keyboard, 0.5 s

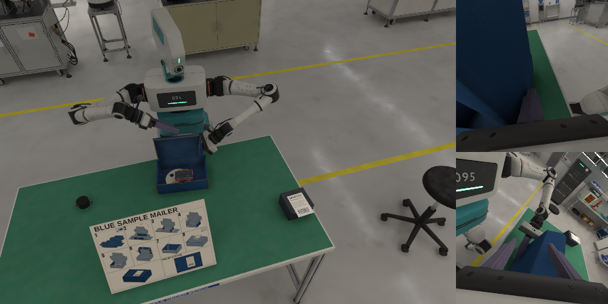R -277 926 1044, 81 57 15, 44 -40 -80, 85. L -227 1128 1039, -79 56 -25, -30 -1 95, 0. Base. Camera 1182, -1 72 69, 100 1 0

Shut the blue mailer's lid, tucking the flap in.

R> d1 f3 s10 q1 L> a1 s1 q1
